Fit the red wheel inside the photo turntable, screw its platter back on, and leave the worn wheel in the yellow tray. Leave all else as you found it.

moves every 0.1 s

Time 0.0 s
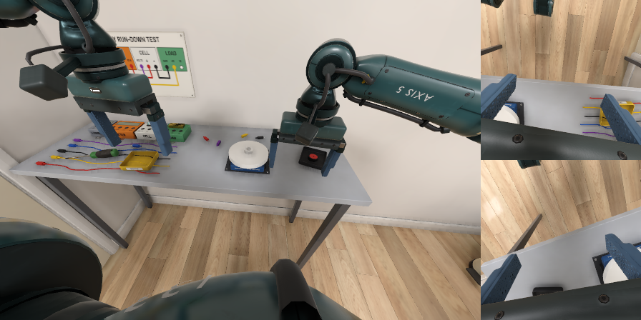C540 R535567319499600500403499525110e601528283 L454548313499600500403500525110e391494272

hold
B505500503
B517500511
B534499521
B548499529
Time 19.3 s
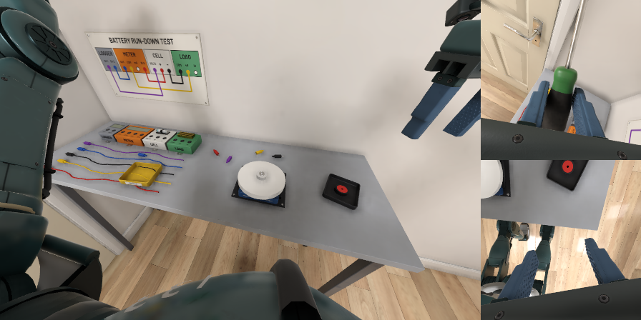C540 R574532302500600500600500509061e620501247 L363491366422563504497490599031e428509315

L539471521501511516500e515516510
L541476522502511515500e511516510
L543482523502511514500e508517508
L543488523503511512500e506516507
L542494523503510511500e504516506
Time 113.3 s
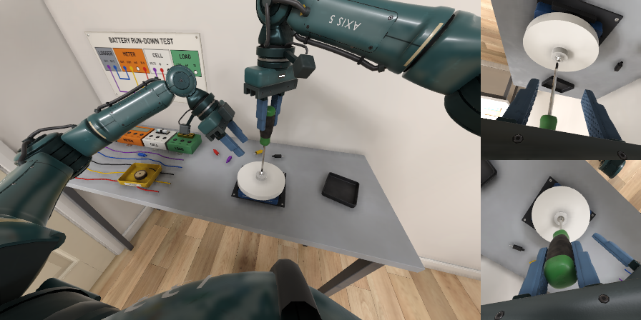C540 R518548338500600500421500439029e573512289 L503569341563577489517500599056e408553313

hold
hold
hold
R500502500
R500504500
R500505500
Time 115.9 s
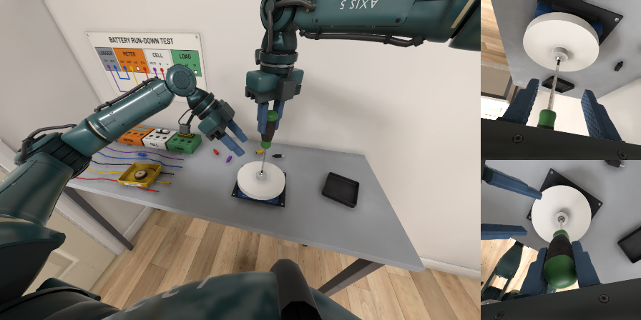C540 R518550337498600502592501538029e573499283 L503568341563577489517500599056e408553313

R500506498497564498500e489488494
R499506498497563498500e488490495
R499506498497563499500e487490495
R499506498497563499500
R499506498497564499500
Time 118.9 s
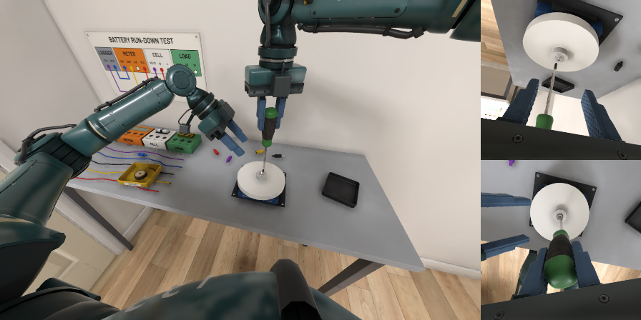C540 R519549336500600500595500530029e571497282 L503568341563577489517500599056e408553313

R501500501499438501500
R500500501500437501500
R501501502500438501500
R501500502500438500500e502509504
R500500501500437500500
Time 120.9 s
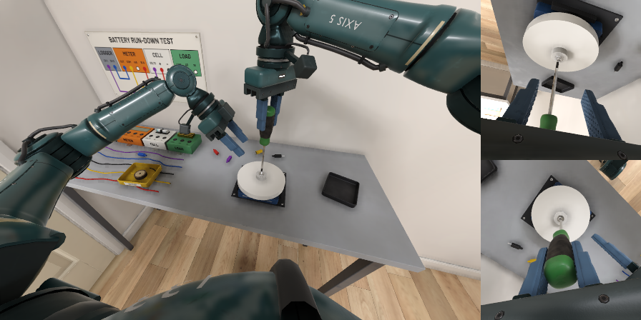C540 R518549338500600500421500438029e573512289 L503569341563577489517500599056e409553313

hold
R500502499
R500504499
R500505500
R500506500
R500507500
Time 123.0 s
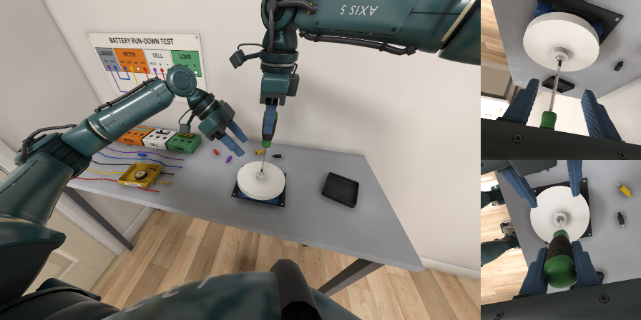C540 R519550338499600503531498595029e574502284 L503569341563577489517500599056e409553314

R500509497497563499500
R500509497497563499500
R499509497497564499500e491491496
R499509497497563499500e490490495
R498509497497563500500e489490495
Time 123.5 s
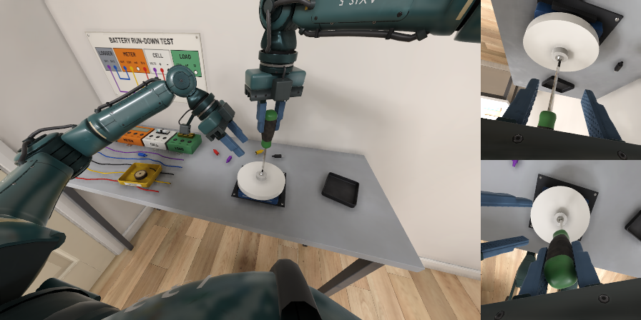C540 R518550337500600503599500514029e571497281 L503569341563577489517500599056e409553313

R498509498497563500500
R498509498497562500500
R498509499497563500500
R498509499497563501500
R498509499497563501500
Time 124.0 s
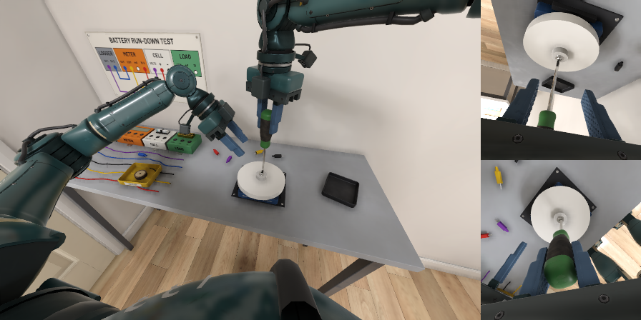C540 R518550337500600502556502417029e566491278 L503569341563577489517500599056e408553313

R498509500498563500500
R498509500498563500500e489497498
R499509501498563500500e491498498
R500509501498561501500e490496497
R500509500499551500500
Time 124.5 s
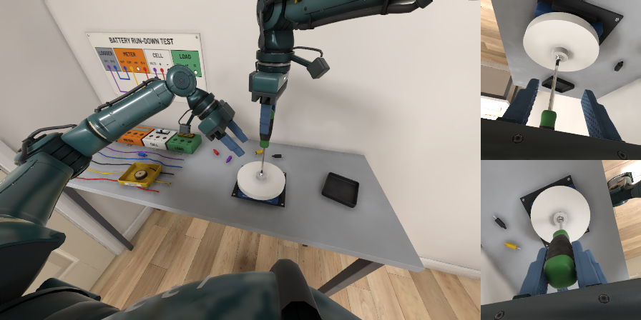C540 R518550338500600501450501413029e560488276 L503569341563577489517500599056e408553314

R500508500499536500500
R500504500499518500500
R500499500499504500500
R499497499499491500500
R499496499499480500500
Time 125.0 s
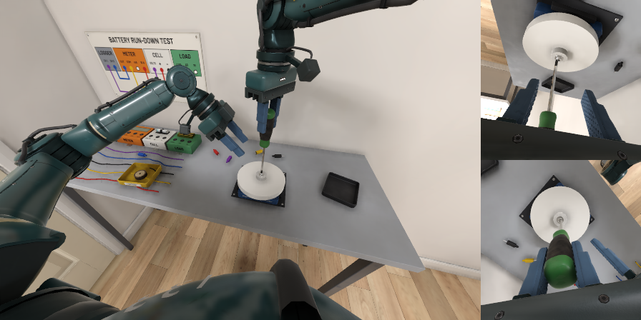C540 R517550338500600500429500429029e558487274 L503569341563577489517500599056e408553313

R500497499500463500500
R500499499500447500500
R500500499500440501500
R500500499500438501500
R500500498500438501500
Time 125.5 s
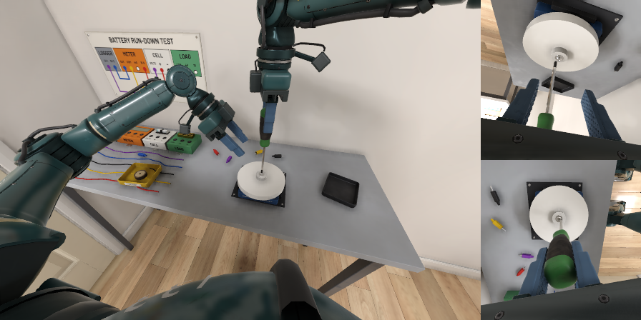C540 R517549337500600500510500400029e564491277 L503569341563577489517500599056e408553313

R500500498500440500500
R500500499500453500500e506506504
R501500500500470500500
R500500500500485500500
hold
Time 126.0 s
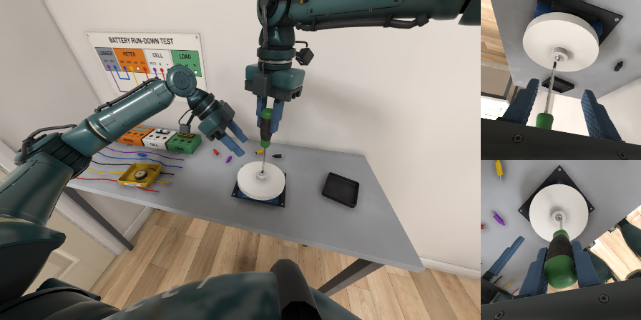C540 R518549337500600500573500431029e568494280 L503569341563577489517500599056e408553313

R500500500
hold
R500500500
R499500502
R498501504
R498502503
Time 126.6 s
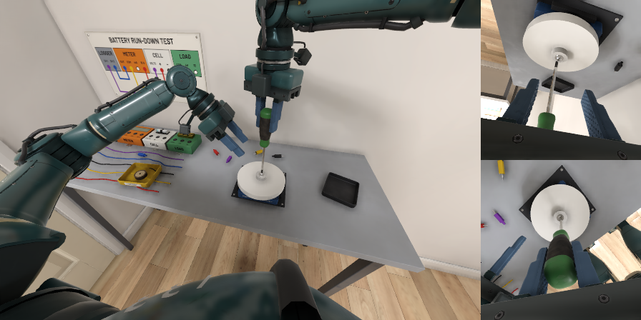C540 R517549338500600500573500432029e567494280 L503569341563577489517500599056e408553313

R499502501
R500504500
R500506500
R500506500
R500506499499501500500
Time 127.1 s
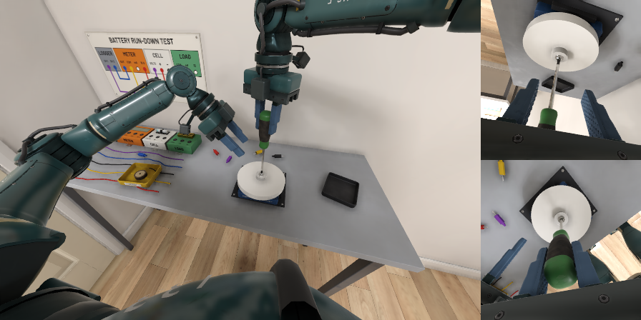C540 R517551338501600501573500432029e567495281 L503569341563577489517500599056e408553313

R499505500499510501500
R499505500499520501500
R499505501499525500500
R498505501499525500500
R498505501499524501500
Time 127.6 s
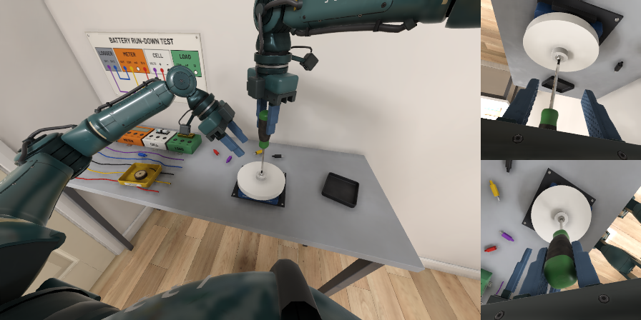C540 R517551338501600500546500411029e565494280 L503569341563577489517500599056e408553313

R499505501500522501500
R499505501500520501500
R498505501500516501500
R499505501499512501500
hold
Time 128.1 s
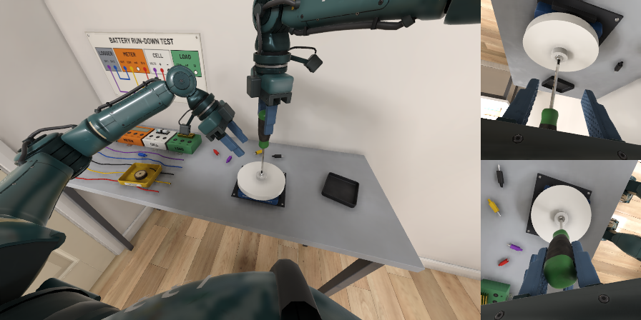C540 R517551338501600500527500404029e563493280 L503569341563577489517500599056e408553313

R499505501
hold
R499505501500505501500
R499504500500493502500
R499504499500483502500
R500502500500486502500
R499500500
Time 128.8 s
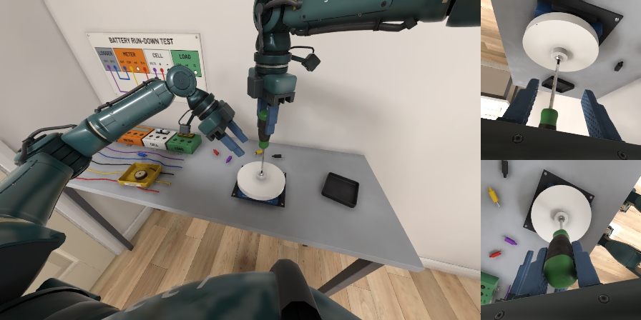C540 R517551338501600500542500409029e565493280 L503569341563577489517500599056e408553313

R499496500
R499492500500499501500 L500499500
R499492500500495501500 L501497499500499496500
R501495500500490500500 L502493498500498492500
R501496501500482500500 L502489497499496486500
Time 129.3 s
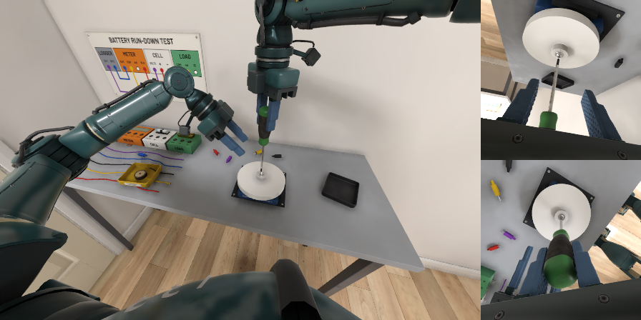C540 R517548338500600500549500413029e565493280 L504568341567574490516499599056e407554312

R501495501500474500500e500502501 L502483496499494480500
R501494500500466500500e501502501 L502481495499493477500e476511479
R501493500500460500500 L502479495499493476500e475510477
R502492500500457500500 L501478495499493475500
R503492501500458500500 L501478496500493475500
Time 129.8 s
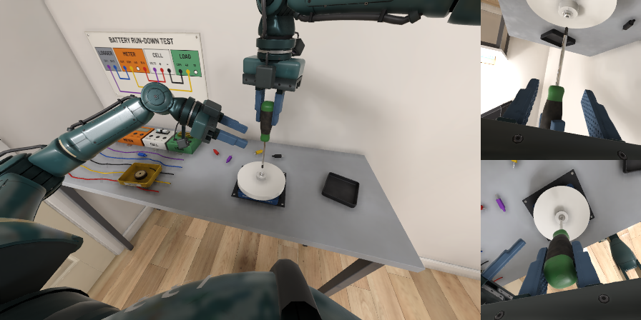C540 R518545338500600500590500457029e566495281 L505558338591542498503497600056e396559302

R502493501500463500500 L501478495500493475500
R501495500500470500500 L502479496499493476500
R500497500500478500500 L511485498499494481500
R501498500500486500500 L523491500499496488496
R501499500500493500500 L530496501500499494500
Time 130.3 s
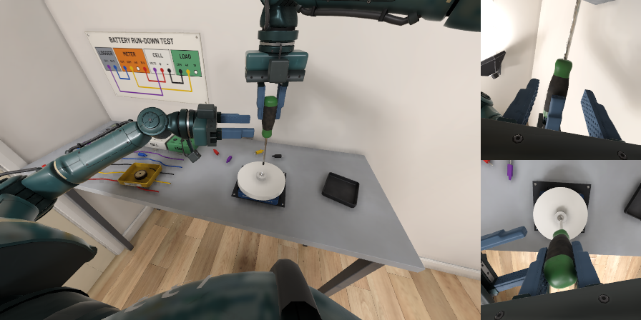C540 R518543338500600500600500505029e568497282 L511549336599508509491500600052e394567297

L530499502e519501519
L525501502
L519501501500500500460
L511501501500500500460
L504500500500500500460
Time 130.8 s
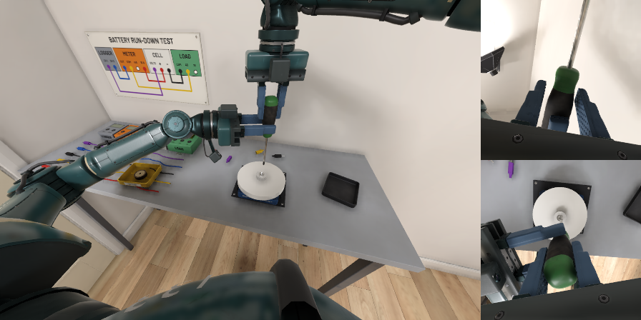C540 R518543338500600500600500507029e568497282 L522549337599505509491499600034e402568304

L500500500500500500466
R499499501500500501500
hold
L501501499
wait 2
R499500500500500500527
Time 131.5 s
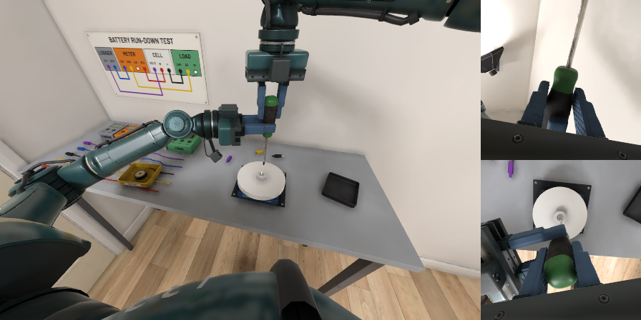C540 R518543338500600500600500507029e568497282 L522549338599505509491500600031e402568304

hold
hold
hold
hold
hold
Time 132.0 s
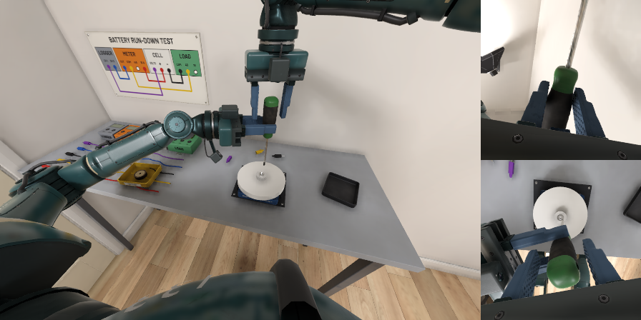C540 R518543338500600500600500507056e568497282 L522549337599506509491499600031e402568304

R500495500
R500487500
R500474500
R500461500
R509457494 L495500501500500502500
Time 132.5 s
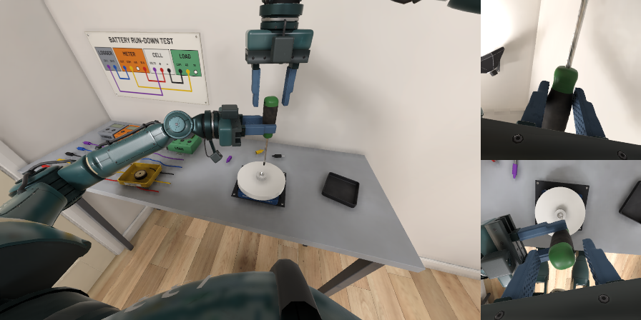C540 R518533338500600500600500507056e564495281 L522549337599506509491499600031e402568304

R525464483 L486501502499500504500
R543476474 L473501505499500508500
R552492467e559485471 L461503508499501512500
R556502464e563491466 L449504511499501515500
R556505462 L442505512498501517500
